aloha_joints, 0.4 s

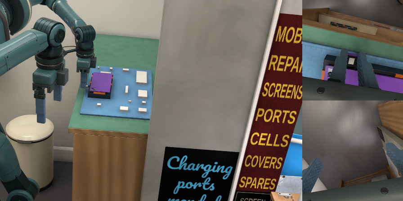R joints 109 55 -89 122 -72 98 -112, 362 -205 262, 0 0 -100, 0 100 0, 110. L joints -8 86 -13 130 -107 76 -128, 293 357 44, 0 0 -100, -17 98 0, 18. Torso joints 433. Base. Camera 729 -1193 880, -9 87 -48, 98 16 10
[-0.144, 1.495, -0.233, 2.265, -1.875, 1.334, -2.233, 0.16, 1.895, 0.965, -1.549, 2.123, -1.260, 1.715, -1.958, 1.00, 0.433, 0.000, 0.000, 0.000]

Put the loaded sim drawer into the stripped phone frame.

[-0.108, 1.451, -0.240, 2.247, -1.886, 1.380, -2.286, 0.11, 1.895, 0.965, -1.549, 2.123, -1.260, 1.716, -1.959, 1.00, 0.433, 0.000, 0.000, 0.000]
